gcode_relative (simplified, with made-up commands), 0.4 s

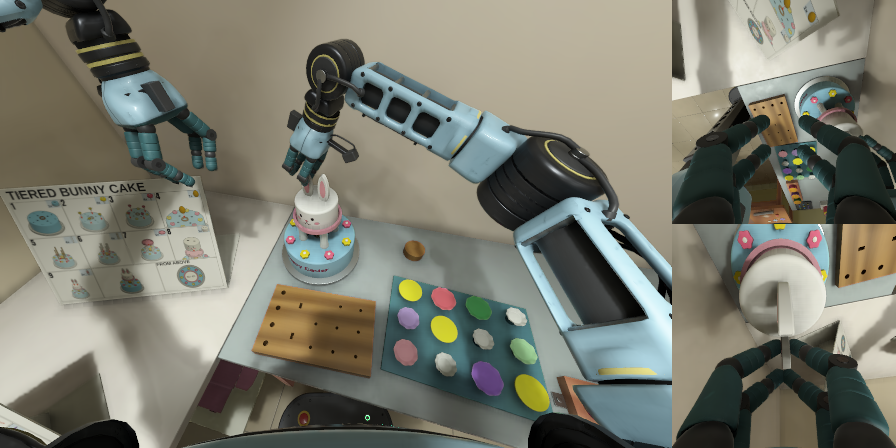R 544 73 278, 14 35 -93, -90 43 3, 2, tips 18 -8 130, 19 10 130, -19 4 130, -19 -6 130. L 443 233 362, -8 -16 -98, 89 -46 0, 29, tips 19 23 131, 19 -22 131, -19 -22 131, -19 23 131. Base. Camera 131 0 579, 66 -1 -75, -1 -100 0

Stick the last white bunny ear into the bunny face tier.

T1 G91 G1 X0.0 Y0.0 Z0.0 A-0.1 B0.0 C-0.5 S4.0
T1 M100 (thumb) -0.3 -15.3 6.3
T1 M100 (index) 0.0 25.6 12.9
T1 M100 (middle) 0.0 22.7 12.8
T1 M100 (ring) 0.0 -23.0 12.3
T2 G91 G1 X0.0 Y0.0 Z0.0 A0.0 B0.0 C0.0 S29.2
